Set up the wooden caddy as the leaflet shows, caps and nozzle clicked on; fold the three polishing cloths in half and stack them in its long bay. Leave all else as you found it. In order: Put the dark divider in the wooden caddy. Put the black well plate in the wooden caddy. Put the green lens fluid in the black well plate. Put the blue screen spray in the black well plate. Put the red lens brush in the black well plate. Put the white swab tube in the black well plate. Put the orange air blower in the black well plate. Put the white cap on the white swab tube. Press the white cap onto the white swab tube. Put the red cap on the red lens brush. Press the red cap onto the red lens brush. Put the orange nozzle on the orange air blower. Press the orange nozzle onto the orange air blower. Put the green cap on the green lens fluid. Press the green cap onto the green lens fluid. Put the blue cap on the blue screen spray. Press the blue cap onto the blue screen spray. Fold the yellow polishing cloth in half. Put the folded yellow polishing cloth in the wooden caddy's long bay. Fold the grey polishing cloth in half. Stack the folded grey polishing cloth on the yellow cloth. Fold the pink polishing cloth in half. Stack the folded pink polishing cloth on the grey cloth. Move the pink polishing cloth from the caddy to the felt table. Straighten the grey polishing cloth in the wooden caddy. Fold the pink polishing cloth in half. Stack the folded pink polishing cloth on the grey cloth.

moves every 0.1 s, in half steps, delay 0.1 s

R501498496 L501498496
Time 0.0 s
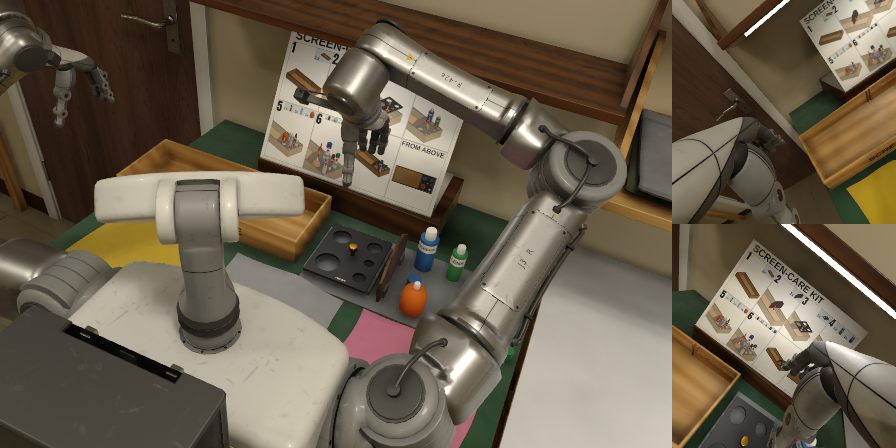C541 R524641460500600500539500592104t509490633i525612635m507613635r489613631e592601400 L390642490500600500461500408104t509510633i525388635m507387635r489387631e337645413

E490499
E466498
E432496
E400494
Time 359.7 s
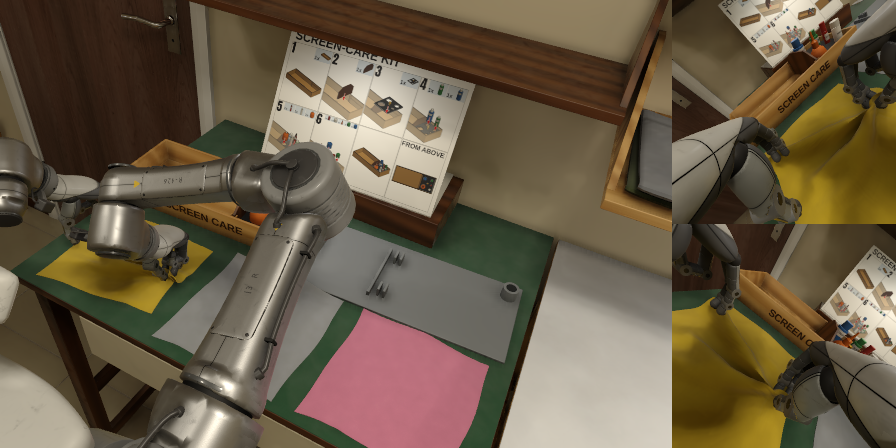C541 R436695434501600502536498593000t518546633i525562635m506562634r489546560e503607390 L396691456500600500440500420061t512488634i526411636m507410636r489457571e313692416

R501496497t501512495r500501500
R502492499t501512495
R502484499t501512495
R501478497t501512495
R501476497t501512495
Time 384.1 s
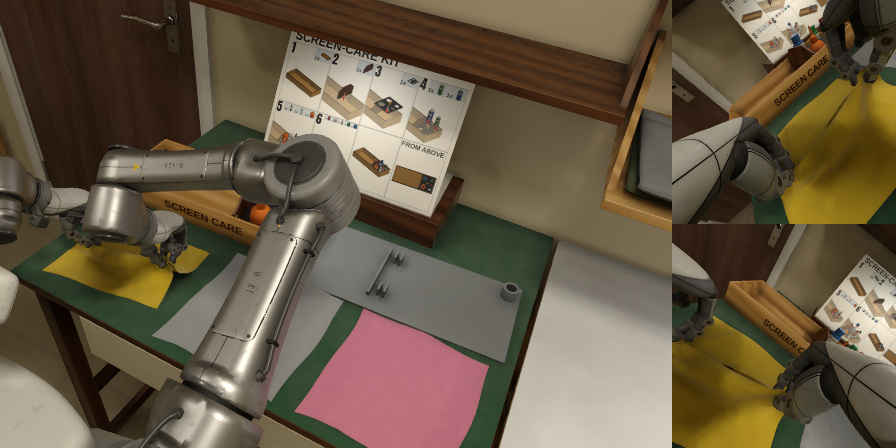C541 R437687434501600502536498593000t518546633i526562635m507562635r489547560e504603388 L394695453502600501443502418000t518453631i525439634m507440633r489453560e309696410

Rt501513495 L503484501t500492497
Rt501513495 L504480501t500492497m500503499
Rt501513495 L505480502t500492497
Rt501513495 L505480502t500492497i499507498
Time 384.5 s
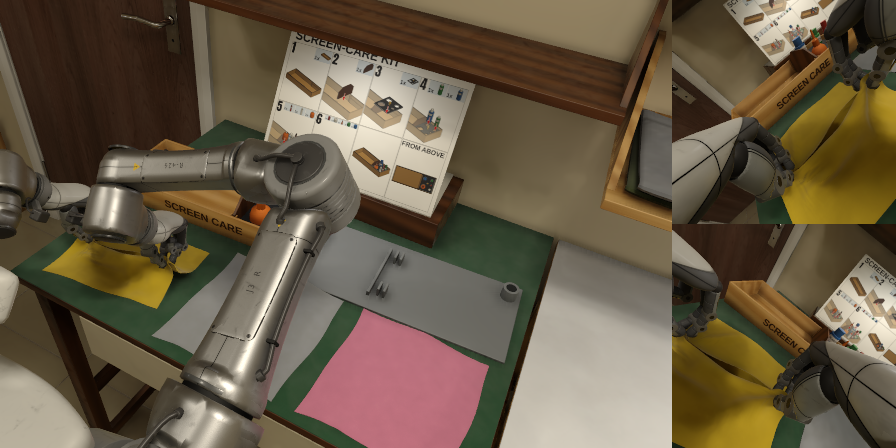C541 R437687434501600502536498593000t518546633i526562635m507562635r489547560e504603388 L395692454502600501443502418000t518452631i525439634m507441633r489453560e310694413

Rt501513495 L503480503t500492497
Rt501513495 L503482501t500492497
Rt501513495 L503484501t500492497m500504499e498482511
Rt501513495 L503486501t500491497e491474510
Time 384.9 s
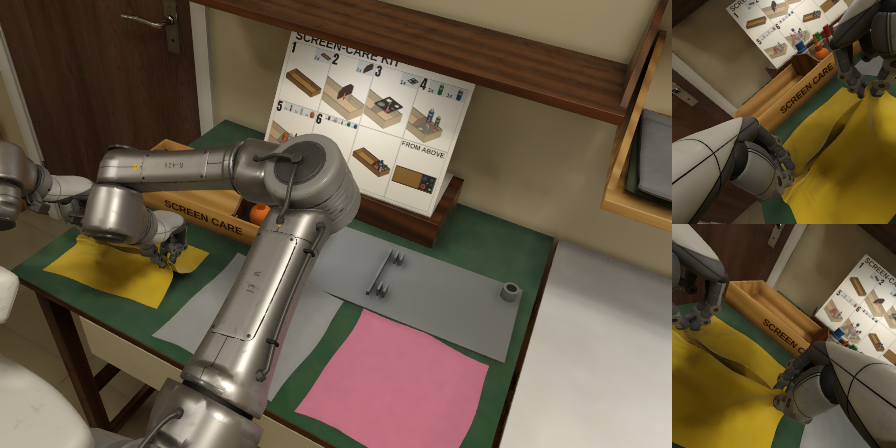C541 R437687434501600502536498593000t518546633i526562635m507562635r489547560e504603388 L395689454502600501443502418000t518453632i525439635m507441633r489453560e311691415

Rt501513495 L503490501t500491497e487474505
Rt501513495 Lt500491497i499507498m499504498e490484501
Rt501513495 L501496497t500491497
Rt501513495 Lt500490497
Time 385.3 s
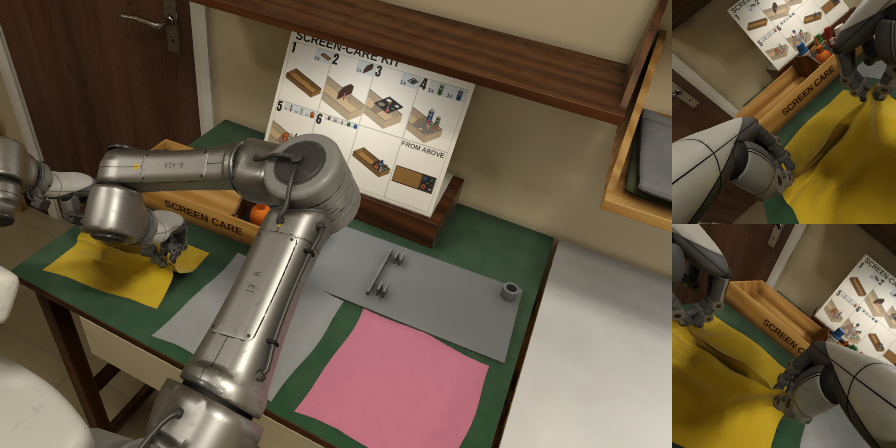C541 R437687434501600502536498593000t518546633i526562635m507562635r489547560e504603388 L395688455501600501443502418000t518453632i526439635m507441634r489453560e309687416

Rt501513495 Lt500490496i498508497
Rt501513495 Lt500490496m500505498
Rt501513495 Lt500490496
R501494497t501513495 L501494497t500490496
R502488499t501513495 L502488499t500490496
R502482499t501513495 L502480499t500490496
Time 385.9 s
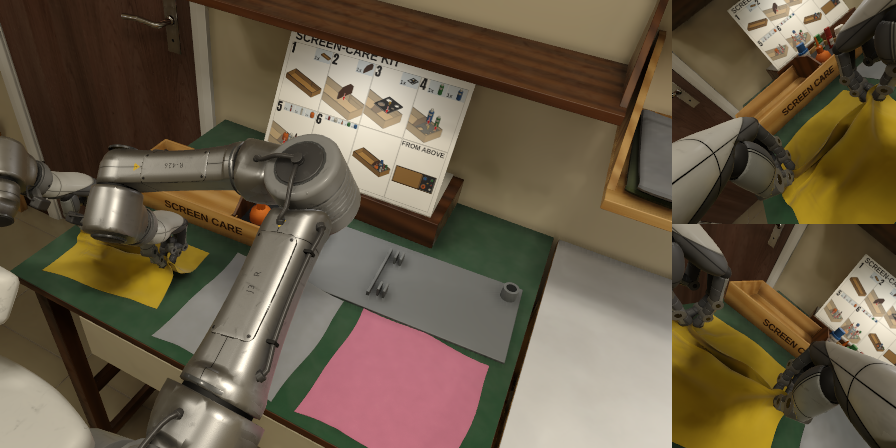C541 R437687434501600502535498593000t518546633i526562635m507562635r489547560e505602387 L396687455502600501443502418000t518452632i526439635m506442634r489453560e309686417

R503476501t501513495 L502476499t500490496
R503472501t501513495 L502472499t500490496
R503472501t501513495 L502470499t500490496e496468512
R503472501t501513495 L503470501t500490496e489458512
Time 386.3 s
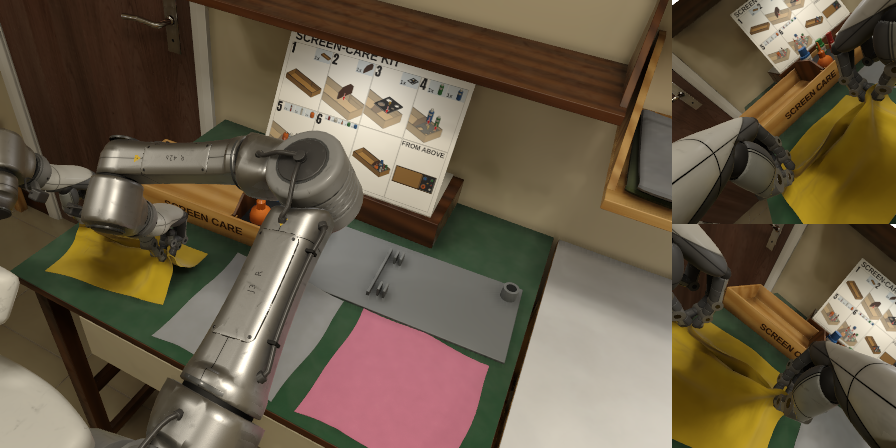C541 R437682435501600502535498593000t518546633i526562635m507562635r489547560e505600386 L396682455502600501443502418000t518452632i526439635m506442634r489453560e309682419

R503470501t501513495 L503470501t500490496e491460512
R503470501t501513495 L500470500t500490496e495468510
R503470501t501513495 L500468500t500490496
R503470501t501513495 L503470501t500490496
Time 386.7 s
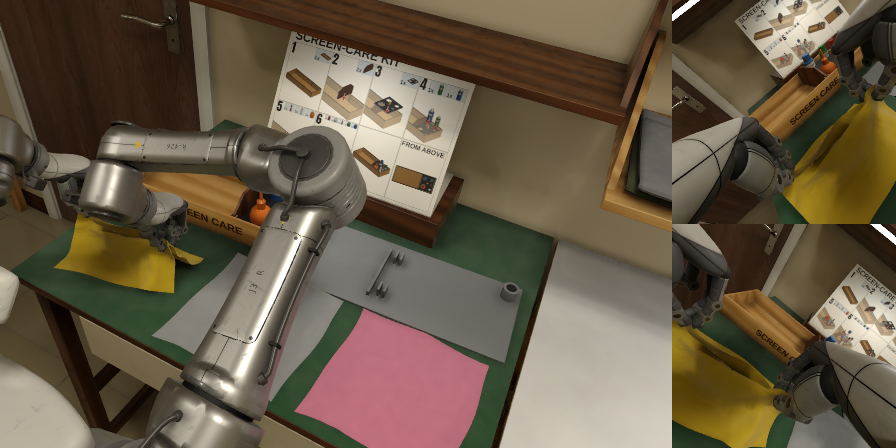C541 R437676436501600502536498593000t518546633i526562635m507562635r489547560e506597384 L396676456501600501443502418000t518452632i526439635m506442634r489453560e308674421

R503470501t501513495 L503470501t500490496
R503472501t501513495 L503470501t500490496
R503470501t501513495 L502468499t500490496e499468509
R503470501t501513495 L502470499t500490496e491460505
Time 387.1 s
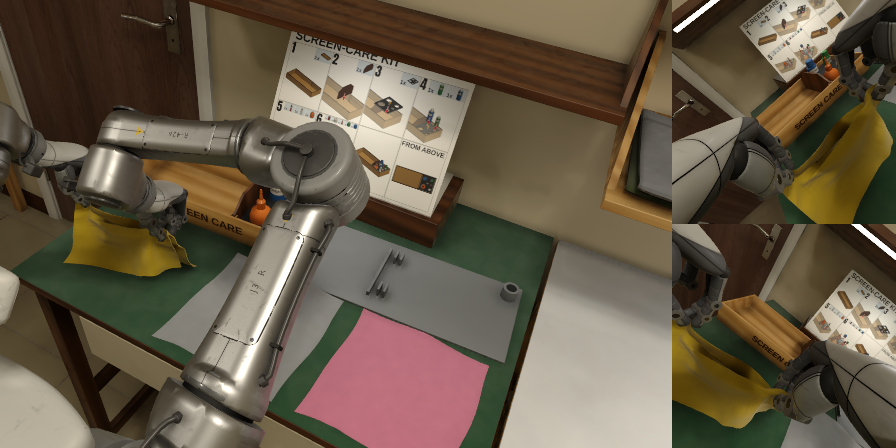C541 R438670436501600501535498593000t518546633i526562635m507562635r489547560e507594382 L396670457502600501443502418000t518452632i526439635m506442634r489453560e308669424

R503470501t501513495 L502470499t500490496e493460505
R503472501t501513495 L503472501t500490496e496472506
R503476501t501513495 L503476501t500490496e500482506
R503482501t501513495 L502480499t500490496e506490506
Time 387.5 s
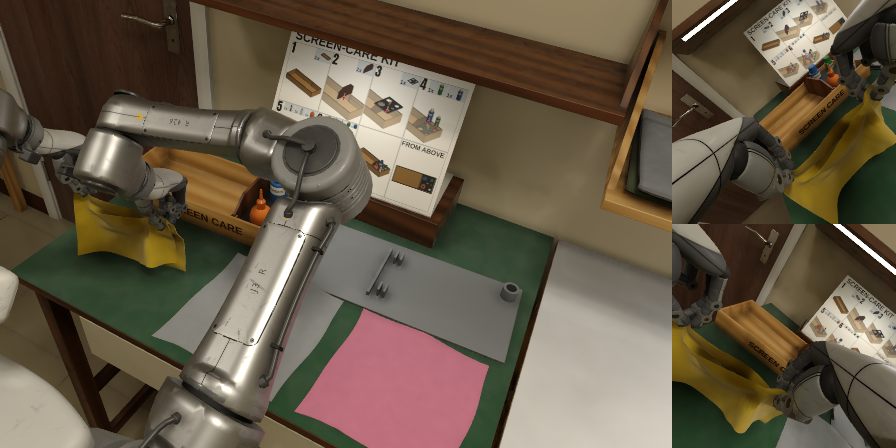C541 R438665437501600502536498593000t518546633i526562635m507562635r489547560e507592381 L397665457501600501443502418000t518452632i526439635m506442634r489453560e307662425

R502486499t501513495 L501484497t500490496
R501492497t501513495 Lt500490496
Rt501513495 L499496498t500490496
Rt501513495 Lt500490496
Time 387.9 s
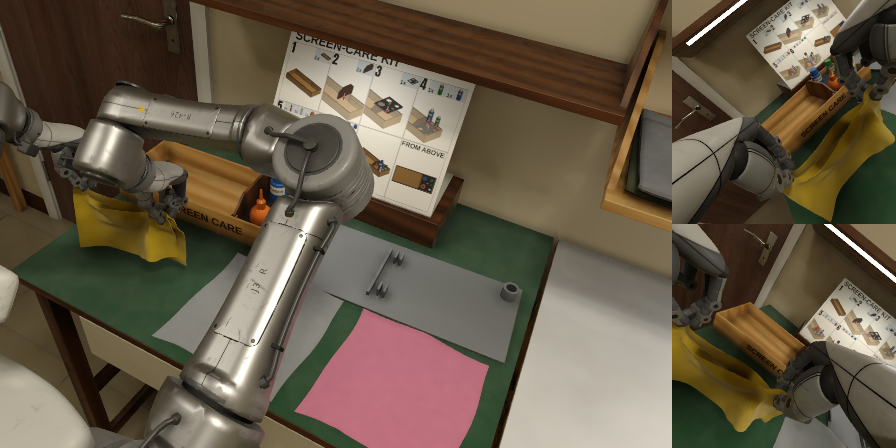C541 R438663438501600502536498593000t518546633i526562635m507562635r489547560e507591380 L397663457502600501443502418000t518452632i526439635m506442634r489453560e308662425

Rt501513495 Lt500490496
Rt501513495 Lt500490496
Rt501513495 Lt500490496
Rt501513495 Lt500490496
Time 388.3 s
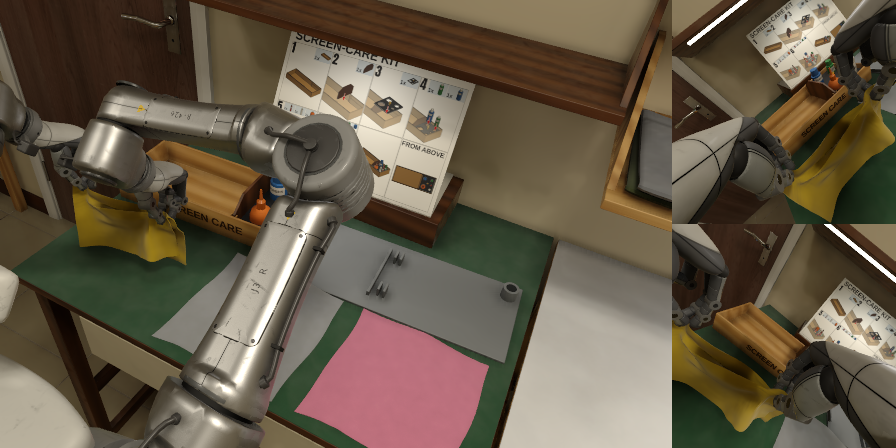C541 R438663438501600502536498593000t518546633i526562635m507562635r489547560e507591380 L396663457502600501443502418000t518452632i526439635m506442634r489453560e308661425

Rt501513495 Lt500490496
Rt501513495 Lt500490496
Rt501513495 Lt500490496
Rt501513495 Lt500490496
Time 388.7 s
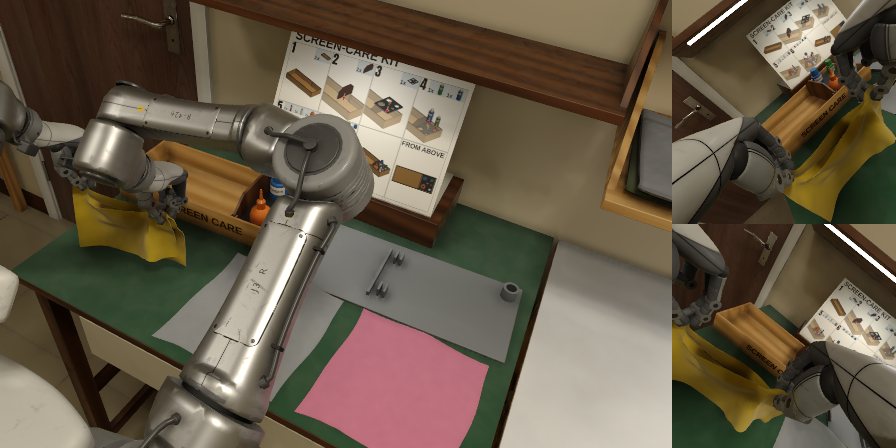C541 R438663438501600502536498593000t518546633i526562635m507562635r489547560e507591380 L396663457502600501443502418000t518452632i526439635m506442634r489453560e308661425

Rt501513495 Lt500490496
Rt501513495 Lt500490496
Rt501513495 Lt500490496
Rt501513495 Lt500490496
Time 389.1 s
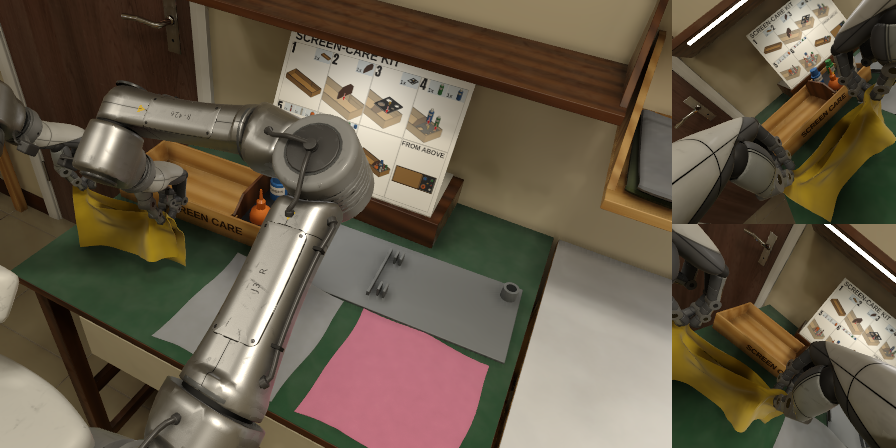C541 R438663438501600502536498593000t518546633i526562635m507562635r489547560e507591380 L396663457502600501443502418000t518452632i526439635m506442634r489453560e308661425

Rt501513495 Lt500490496
Rt501513495 Lt500490496
Rt501513495 Lt500490496
R503498503t501513495 L503498501t500490496
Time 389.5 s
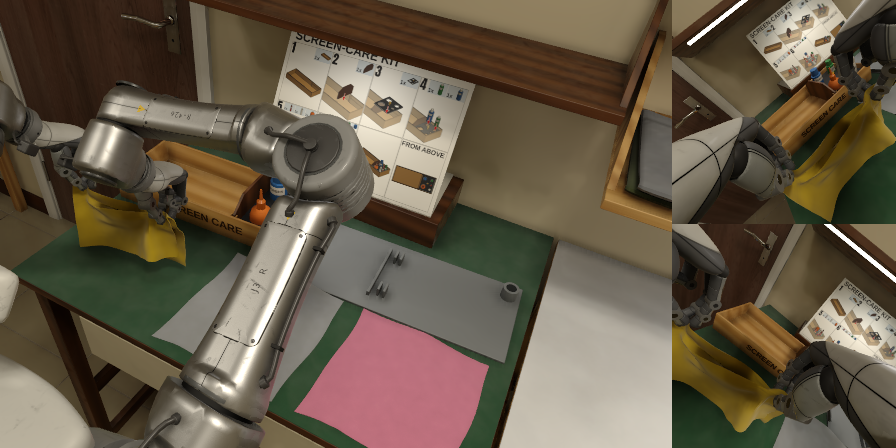C541 R438663438501600502536498593000t518546633i526562635m507562635r489547560e507591380 L396663457502600501443502418000t518452632i526439635m506442634r489453560e308661425

R507498513t501513495 L507498513503500501500t500490496
R512500523502498499500t501513495 L511500524t500490496
R516502533504496499500t501513495 L514502533504498499500t500490496
R521502541504496499500t501513495 L516502539503496497500t500490496
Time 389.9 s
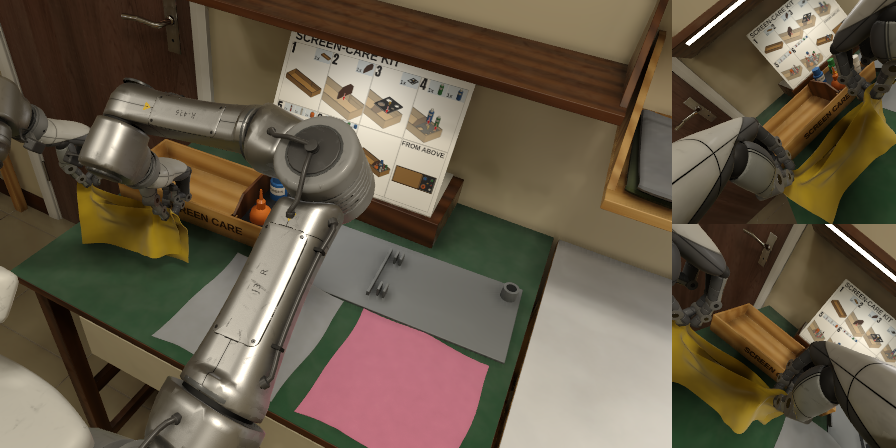C541 R440663443501600503534497594000t518546633i526562635m507562635r489547560e508593381 L398663462501600503443503418000t518452632i526439635m506442634r489453560e310662427

R522502545504496499500t501513495 L515502543504496499500t500490496
R523502547506496498500t501513495 L517500547506496498500t500490496
R521502548506496498500t501513495 L519500546t500490496
R521502548506496498500t501513495 L519502546506498498500t500490496
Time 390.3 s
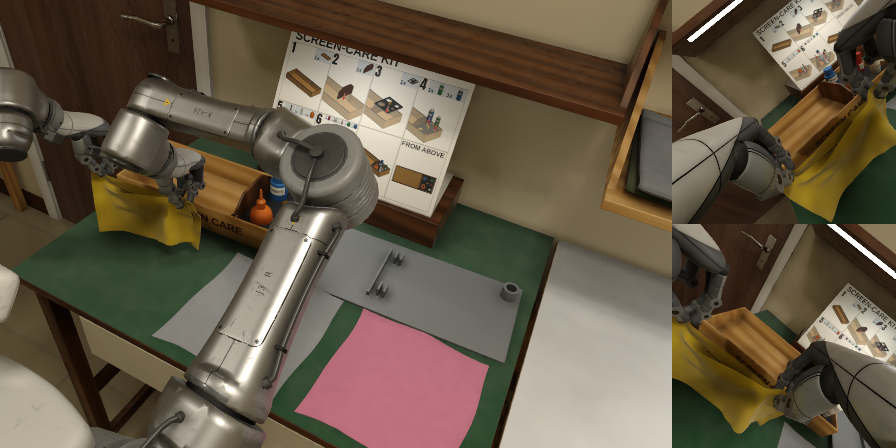C541 R445664453502600505531494595000t518546633i526562635m507562635r489547560e509596382 L402664473503600505446505416000t518452632i526439635m506442634r489453560e315663430

R520502546506496498500t501513495 L516504545506496498500t500490496
R520504544506496498500t501513495 L518506545506496498500t500490496
R521508541506498498500t501513495 L517508543506498498500t500490496
R521512541506500498500t501513495 L519510542508500497500t500490496
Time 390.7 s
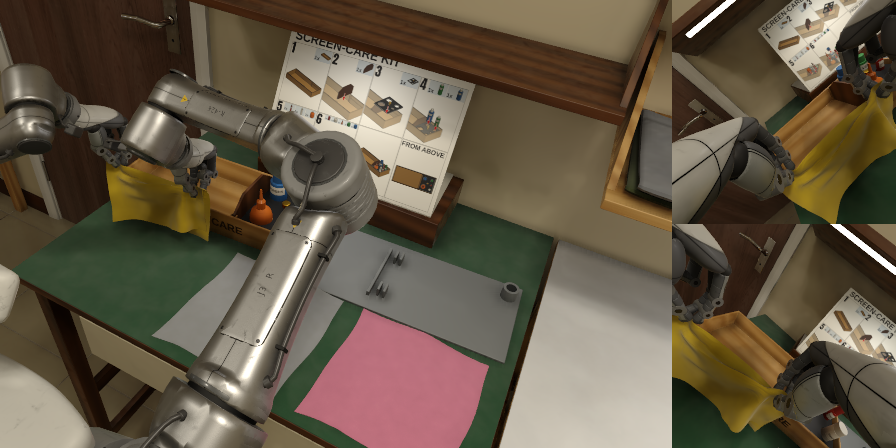C541 R448665462504600508529492595000t518546633i526562635m507562635r489547560e510599384 L405665482504600507447508415000t518452632i526439635m506442634r489453560e318664432

R521514541508500497500t501513495 L518512540508500497500t500490496
R518514538508500497500t501513495 L518514538508500497500t500490496
R518516534508500497500t501513495 L518516534508500497500t500490496
R516516533506500498500t501513495 L518516532508500497500t500490496
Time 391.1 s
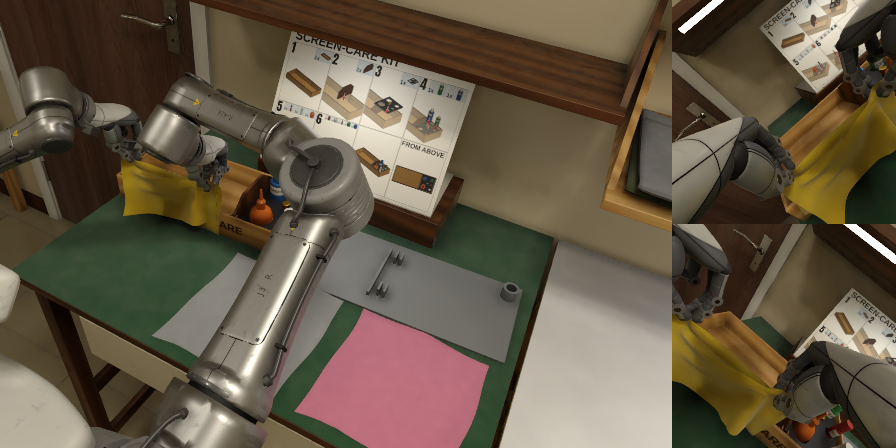C541 R453669472506599512529487595000t518546633i526562635m507562635r489547560e509604386 L409669492506599512447513416000t518452632i526439635m506442634r489453560e324668433

R518516534506500498500t501513495 L516518533t500490496
R516520533t501513495 L516518533504500499500t500490496
R515522531t501513495 L516520533t500490496
R515520531503500501500t501513495 L515522531t500490496
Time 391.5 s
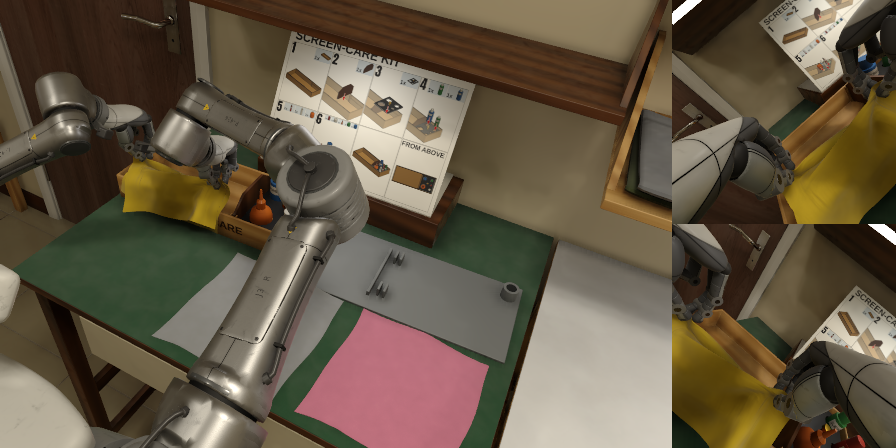C541 R456673480507599514529485595000t518546633i526562635m507562635r489547560e508608389 L413673499506599514447516416000t518452632i526439635m506442634r489453560e327670434

R517520530504500501500t501513495 L514522529502500499500t500490496
R516522526t501513495 L514520527t500490496
R513520525t501513495 L513520525504500499500t500490496
R512520523502500499500t501513495 L512520523t500490496
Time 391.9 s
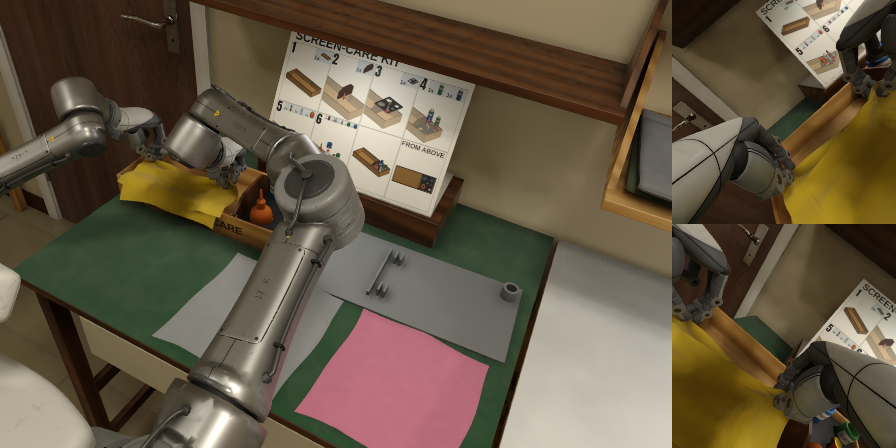C541 R459678486507599515529483594000t518546633i526562635m507562635r489547560e507613391 L415678506507599515447516417000t518452632i526439635m506442634r489453560e331672435

R512520521t501513495 L512518521t500490496
R509518520t501513495 L512518521t500490496
R511518519t501513495 L511520519t500490496
R511520519t501513495 L509520518t500490496
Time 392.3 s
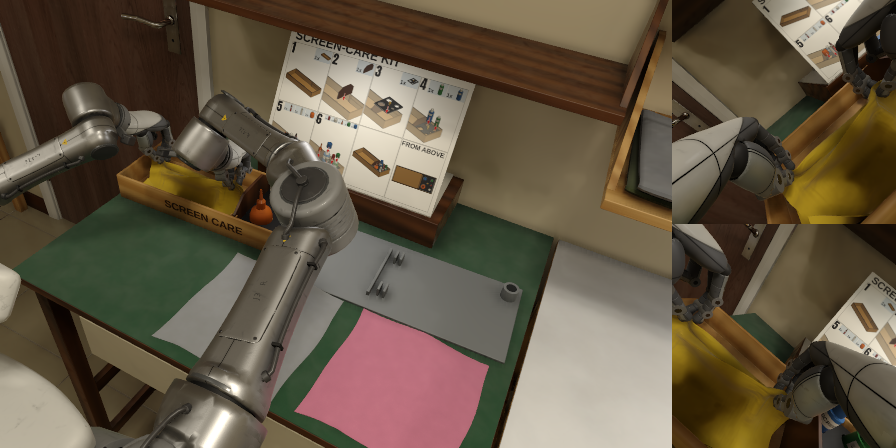C541 R461682491507599516528483594000t518546633i526562635m507562635r489547560e505616392 L418682510507599516447517417000t518452632i526439635m506442634r489453560e334674436

R510520518t501513495 L510518516t500490496
R507520514t501513495 L509518514t500490496
R506518511t501513495 L507516513t500490496
R506516506t501513495 L505514509t500490496
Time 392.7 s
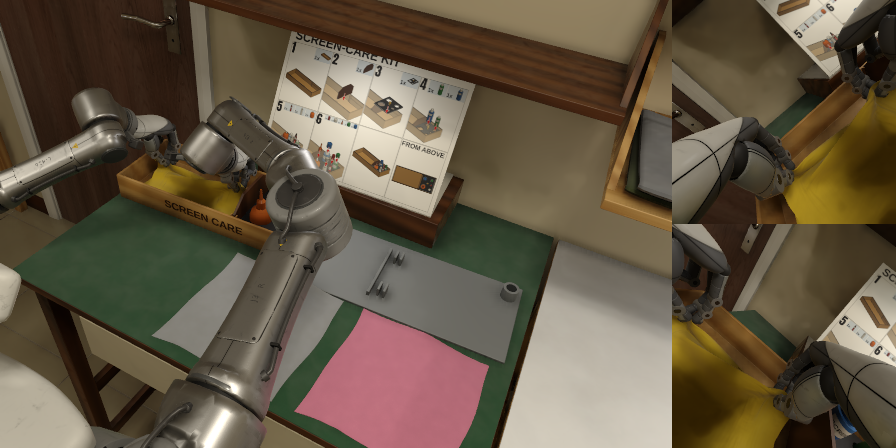C541 R463687495507599516528483594000t518546633i526562635m507562635r489547560e504621394 L419687515507598516447517417000t518452632i526439635m506442634r489453560e337676436

R506512506t501513495 L506512506t500490496
R504510505t501513495 L504512505t500490496
R501508502t501513495 L503508503t500490496
R502504499t501513495 L502504499t500490496
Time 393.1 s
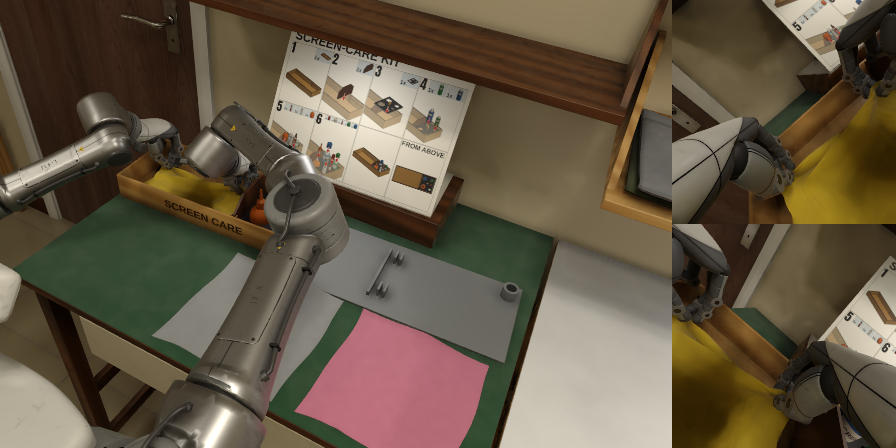C541 R464690497507598516528483594000t518546633i526562635m507562635r489547560e503623395 L420690516507598516447517417000t518452632i526439635m506442634r489453560e338677436

Rt501513495 Lt500490496
Rt501513495 Lt500490496
R501498497t501513495 Lt500490496
Rt501513495 Lt500490496
Rt501511496i498493498 Lt500492496i498508497m500504498r500501501
Rt499502498i499499499m500499498r500498504 Lt499501499i499502499m500498500r500502504
Rt498490501i500505500m500505500r500497508 Lt498511501i500494500m500491501r500503508
